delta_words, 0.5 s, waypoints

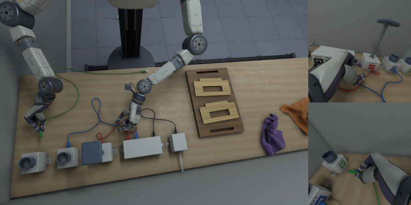R -429 852 112, 16 66 -74, -98 6 -17, 0, tips 15 39 124, 17 54 126, 6 44 64, -11 43 57, -22 41 52. L -67 823 134, -72 56 -41, -37 19 91, 12, tips 15 -27 124, 15 -67 125, 6 -43 74, -10 -40 66, -22 -40 59. Base. Camera 907, 12 95 29, 99 -13 0

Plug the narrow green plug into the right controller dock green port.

R left 20 down 24 near 52 tipnear 2 cw 5 tipleft 3t501509497i501490497m500500500r500500500l501500501 L near 3 ccw 1 close 1i500500500m500500500r500500499l500500500 B500500500
